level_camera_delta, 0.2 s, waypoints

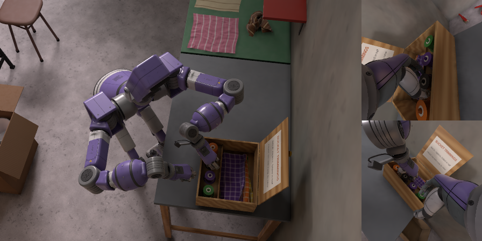R -8 1582 612, 1 100 0, 98 -1 20, 49, tips 15 15 125, 24 79 125, 6 79 126, -10 40 66. L 129 1693 738, 33 92 20, -51 0 86, 49, tips 15 -15 124, 24 -79 126, 6 -79 125, -10 -40 65. Base. Camera 2583, -1 87 49, 100 1 0

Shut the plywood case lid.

R500500500500500500501t500500500i500501500m500500500r500500500 L500499500500500500501t500501500i500500500m500500500r500500500 B500500500
